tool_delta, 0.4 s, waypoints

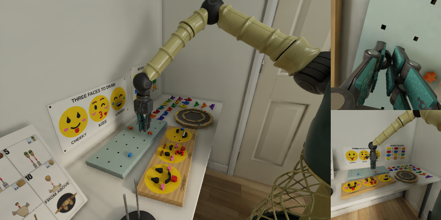R -105 427 698, -2 100 0, -94 -2 35, 13. Base. Camera 510, 0 43 90, 100 0 0

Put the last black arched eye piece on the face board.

R466391499501500494494 B500500500
